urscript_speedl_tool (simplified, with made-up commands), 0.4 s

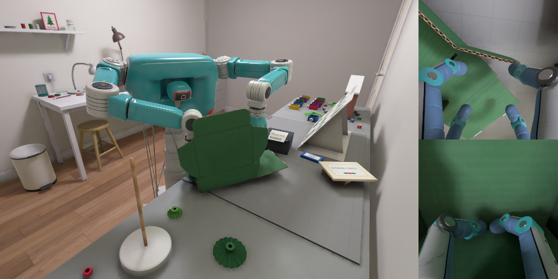R -43 447 619, 4 100 -4, -51 -2 -86, 10, tips 0 -12 117, 12 0 118, 0 11 119, -11 0 118. L 184 368 743, 4 100 6, -27 -5 96, 69, tips 0 41 123, 42 0 123, 0 -41 123, -42 0 123. Base. Camera 464, 1 43 90, 100 -2 0

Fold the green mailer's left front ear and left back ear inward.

right: speedl(in_tool([0.000, 0.000, 0.000, 0.00, 0.00, 0.00]), a=5)
right: rq_move(255)
right: set_thumb([0.000, -0.002, 0.000])
right: set_index([0.000, 0.000, 0.000])
right: set_middle([0.000, 0.000, 0.000])
right: set_ring([0.000, 0.000, 0.000])
left: speedl(in_tool([-0.002, 0.005, 0.001, -0.03, -0.02, 0.04]), a=5)
left: rq_move(112)
left: set_thumb([0.000, 0.000, 0.000])
left: set_index([0.000, 0.000, 0.000])
left: set_middle([0.000, 0.000, 0.000])
left: set_ring([0.000, 0.000, 0.000])
set_base([0.000, 0.000, 0.000])
